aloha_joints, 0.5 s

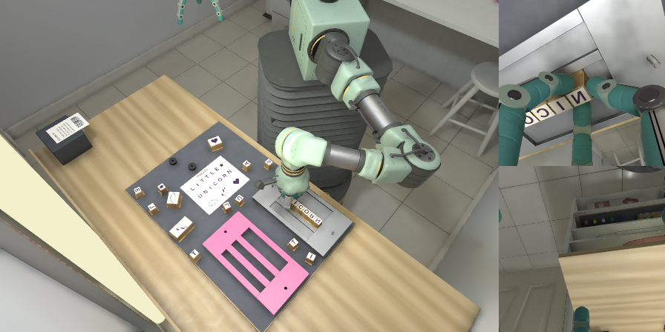R joints 111 36 -79 107 -117 136 115, 423 -158 236, 0 0 -100, 0 100 0, 142, tips 0 -82 147, 71 41 147, -71 41 147. L joints 100 109 -91 126 -131 124 -76, 220 520 54, -2 0 -100, 64 -77 -2, 16, tips 0 14 146, 15 -8 147, -15 -8 147. Torso joints 259. Base. Camera 383 967 882, -6 -57 -82, -99 13 -1
[1.750, 1.902, -1.590, 2.204, -2.285, 2.168, -1.326, 0.11, 0.000, 0.014, 0.146, 0.015, -0.008, 0.147, -0.015, -0.008, 0.147, 1.935, 0.628, -1.371, 1.863, -2.046, 2.376, 2.006, 1.00, 0.000, -0.082, 0.147, 0.071, 0.041, 0.147, -0.071, 0.041, 0.147, 0.259, 0.000, 0.000, 0.000]

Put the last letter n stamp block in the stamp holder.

[1.740, 1.901, -1.535, 2.202, -2.284, 2.213, -1.346, 0.20, 0.000, 0.022, 0.146, 0.019, -0.011, 0.147, -0.020, -0.011, 0.147, 1.935, 0.628, -1.371, 1.863, -2.046, 2.376, 2.006, 1.00, 0.000, -0.082, 0.147, 0.071, 0.041, 0.147, -0.071, 0.041, 0.147, 0.259, 0.000, 0.000, 0.000]
